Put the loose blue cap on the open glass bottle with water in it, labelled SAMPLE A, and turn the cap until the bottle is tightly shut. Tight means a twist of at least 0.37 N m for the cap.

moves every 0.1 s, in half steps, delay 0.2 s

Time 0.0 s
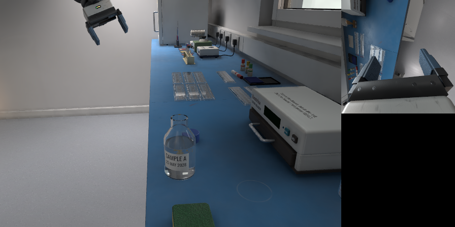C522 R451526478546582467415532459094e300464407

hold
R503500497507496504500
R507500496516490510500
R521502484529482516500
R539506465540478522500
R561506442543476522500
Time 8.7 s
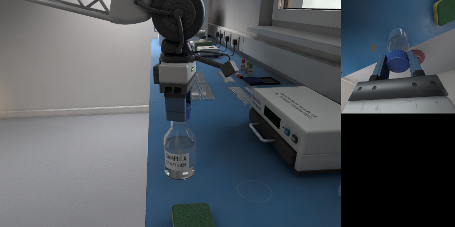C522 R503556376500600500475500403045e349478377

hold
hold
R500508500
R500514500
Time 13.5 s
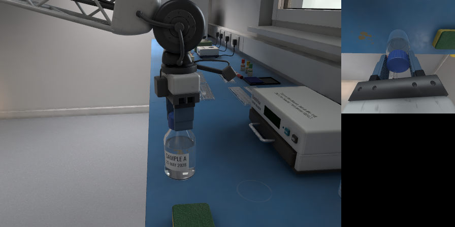C522 R504561376500600500525500403045e350479377

hold
R500498500500494500500
R500486500500464500500
R500474500500430500500e494498500
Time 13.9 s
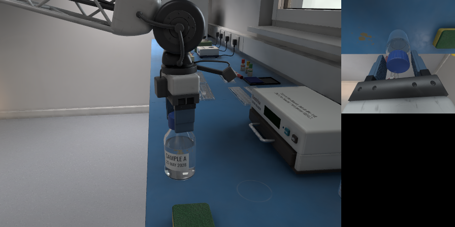C522 R504561376500600500524500403058e350479377

R500468500500412500500e494498500
R500472500500408500500e496494502
R500480500500408500500e497494500
R500490500500408500469e499496501
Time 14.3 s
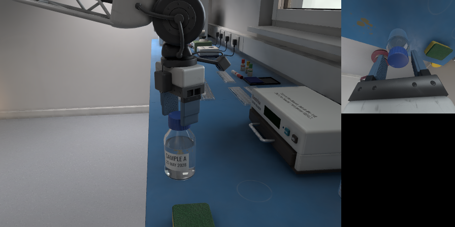C522 R504556376500600500562500422058e350479377

R500496500500410500500e500498500
R500502500500410500500
R500502500500408500500
R500502500500408500500
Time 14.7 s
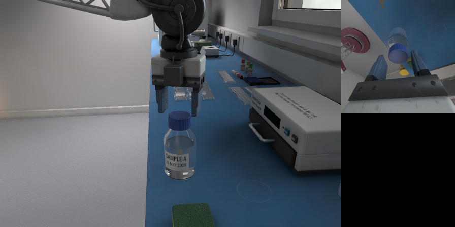C522 R503554376500600500598500478058e349478377

R500502500500410500500e500506500
R500504500500410500500e500508500
R500502500500408500500e500504500
R500502500500414500500
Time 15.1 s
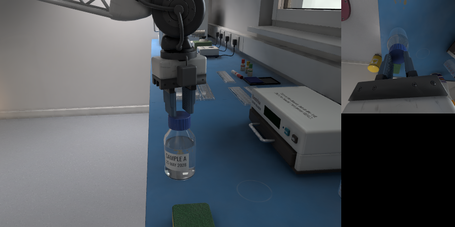C522 R503554376500600500590500544027e349478377

R500502500500446500500
hold
R500500500
hold
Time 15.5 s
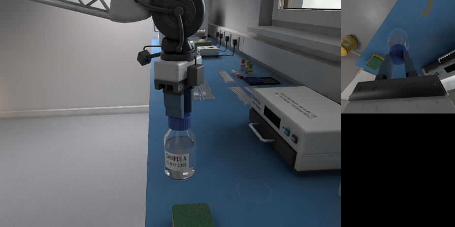C522 R503555376500600500552500586027e349478377

hold
R500506500
R500512500500504500500
R500514500499514501500
R500518500500526500500
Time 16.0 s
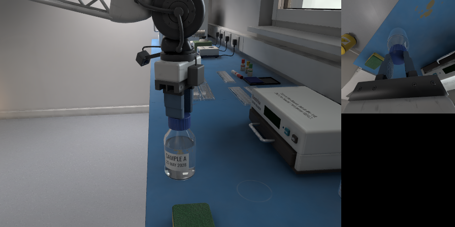C522 R503555376500600500551500586027e349478377

R500524500500544500500
R500530500500560500500
R500536500500566500500
R500542500500566500500
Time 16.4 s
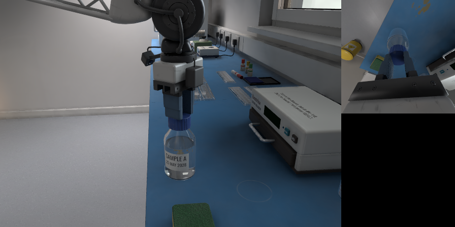C522 R503555376500600500566500575027e349478377

R500548500500566500500
R500552500500568500500
R500554500500568500500
R500556500500566500500
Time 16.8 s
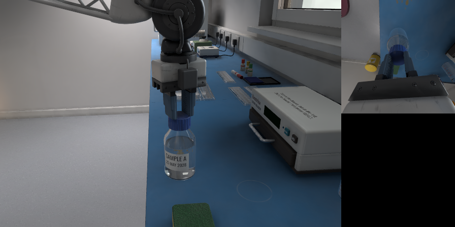C522 R503555376500600500593500536027e350477377

R500558500500560500500
R500558500500554500500
R500556500500546500500
R500556500500540500500
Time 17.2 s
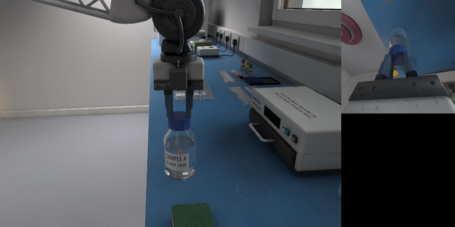C522 R503556376500600500599500490027e350476377

R500556500500538500500
R500556500500536500500
R500556500500528500500
R500556500500518500500
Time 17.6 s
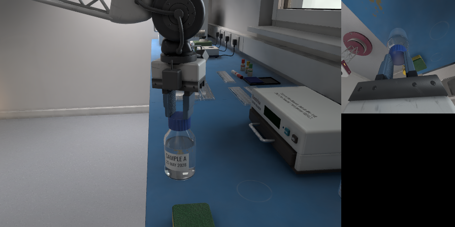C522 R503556376500600500592500460027e350476377

R500556500499514501500
R500558500499514501500
R500500500500496500500
hold
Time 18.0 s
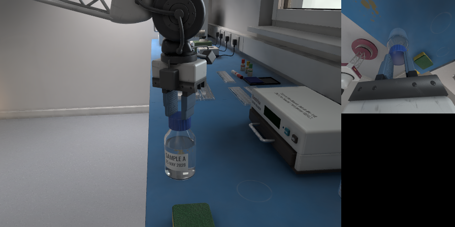C522 R504556376500600500585500447027e350476378

hold
R500506500
hold
R500498500
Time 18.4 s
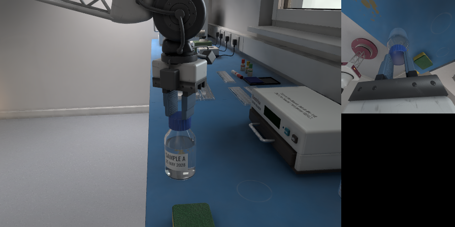C522 R504556376500600500586500449027e350475377

R500486500
R497466500501502496540
R490442499501502487540
R482426499499500477540
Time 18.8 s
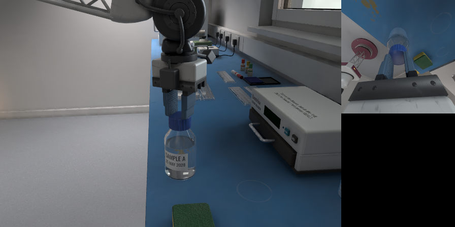C522 R504555376500600500586500449027e350475377

R470422502499500466540e412428502
R460430501499500460540e398412503
R456442500498500468535e404432502
R460458501498500479500
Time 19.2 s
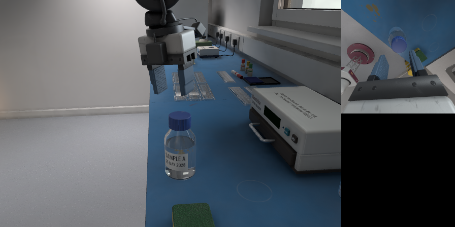C522 R500541376516599500585487448059e338465378

R470472502500500489500
R480484500
hold
R497500500
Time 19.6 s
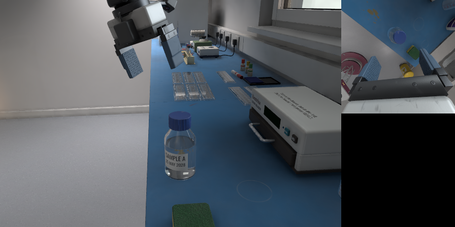C522 R492531376533594499581471449094e321455378

hold
hold
hold
hold
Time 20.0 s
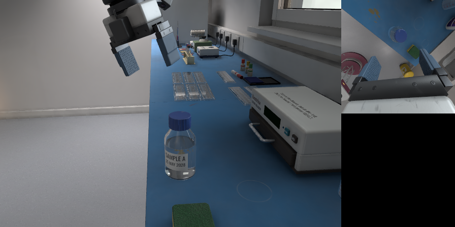C522 R490530376533594499581471449094e320455378

hold
hold
hold
hold
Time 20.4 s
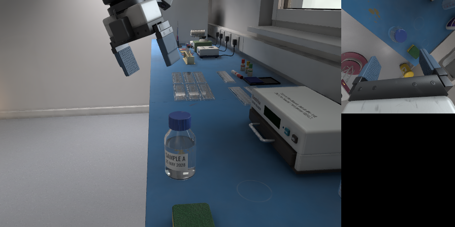C522 R491530376533594499581471449094e320455378

hold
hold
hold
hold
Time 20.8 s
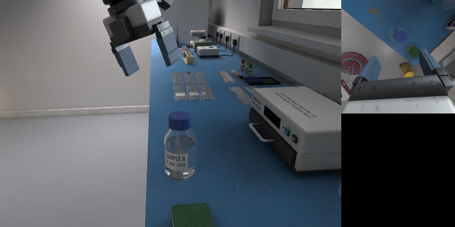C522 R491531376533594499581471449094e320455378

done
